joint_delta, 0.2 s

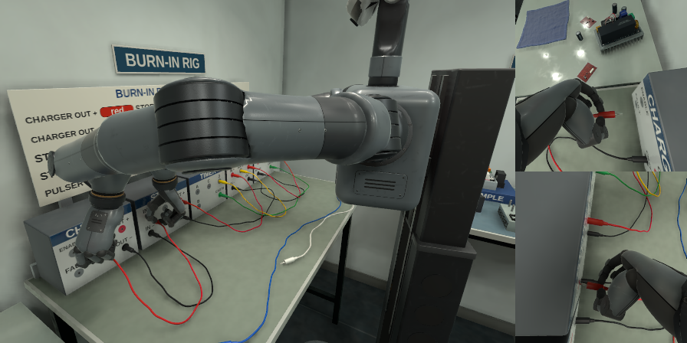R joints 86 7 -83 41 -95 80 6, 613 120 86, 49 35 -80, -50 -64 -58, 0, tips 18 33 107, 25 54 108, 6 45 63, -14 43 57. L joints 79 74 -91 82 -92 69 -48, 617 306 118, 28 -43 -86, 13 -87 48, 0, tips 17 -34 107, 25 -56 108, 6 -45 64, -14 -43 56. Torso joints 671. Base. Camera 130 707 495, 27 -90 -33, -96 -29 0

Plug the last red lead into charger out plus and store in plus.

R500499500496500499497499t503515493i499484488m500500500r500499500 L500499500499500500500500t502493498i499507496m500500500r500500500 B500500500
